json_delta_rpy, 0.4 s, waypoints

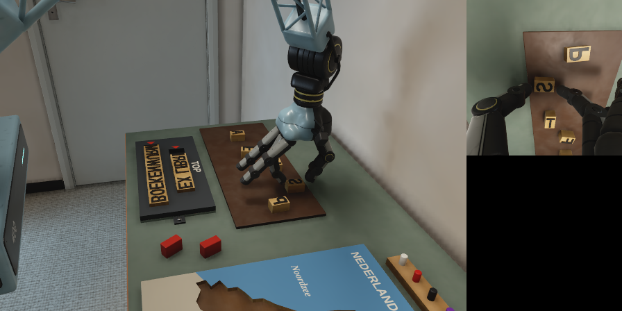R 708 153 43, -4 1 -100, -98 21 4, 44, tips 0 -34 176, 30 124 157, 0 33 178, -30 122 159. Camera 285 -516 536, 32 81 -50, 93 -37 1

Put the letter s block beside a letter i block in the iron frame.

{"arm": {"position": {"x": 0.3, "y": 0.5, "z": -11.8}, "thumb": {"thumb_x": 0.0, "thumb_y": -0.2, "thumb_z": 0.0}, "index": {"index_x": 0.0, "index_y": -0.3, "index_z": 0.2}, "middle": {"middle_x": 0.0, "middle_y": -0.2, "middle_z": 0.3}, "ring": {"ring_x": 0.0, "ring_y": 2.4, "ring_z": -2.3}}}
